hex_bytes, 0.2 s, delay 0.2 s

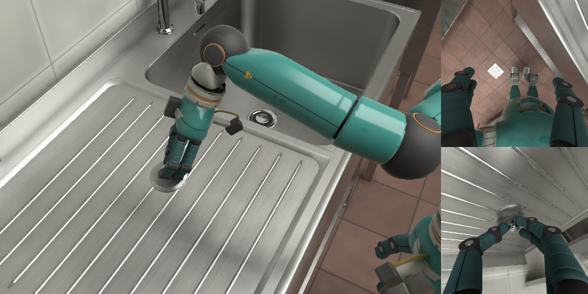R -88 637 529, -39 90 -20, 13 -17 -98, 13, tips 0 -19 145, 12 9 147, -12 15 146. L 235 557 249, 0 100 0, -28 0 96, 126, tips 0 75 145, 12 -74 147, -12 -74 147. Camera 1007, 0 74 67, 100 0 0

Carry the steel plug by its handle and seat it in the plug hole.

8F45F972E80D7F77F6FFF80081E7F38007E57F48007FB7F3800800800800800800000800800800800800800800800800
